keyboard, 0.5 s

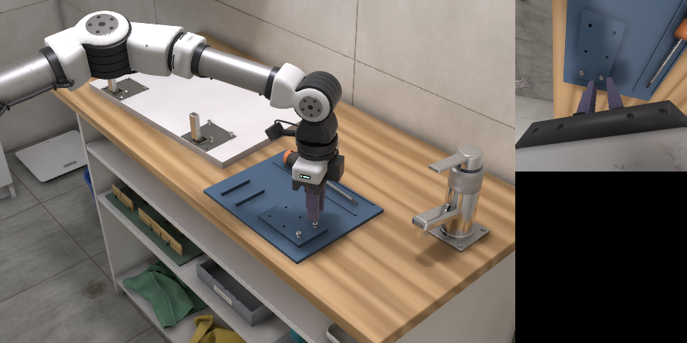R 76 719 915, 0 100 0, 39 0 92, 20. Camera 778, -2 57 82, 100 4 0

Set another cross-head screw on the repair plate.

> d1 f11 q5
